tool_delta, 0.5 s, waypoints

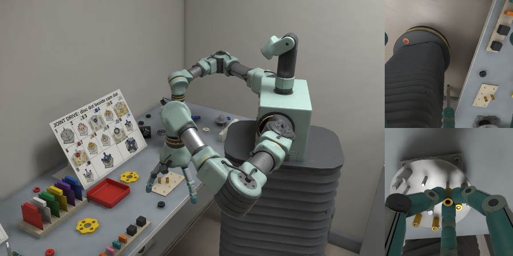R -55 894 1669, 0 100 0, 92 1 39, 6, tips 0 -12 146, 9 5 146, -10 5 146. L -39 736 1014, 0 100 0, -98 0 -17, 142, tips 0 82 147, 71 -41 147, -71 -41 147. Base. Camera 1004, 1 47 88, 100 -1 0

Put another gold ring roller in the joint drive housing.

R500499514500500500494t500511495i488493493m512492493 L500500500
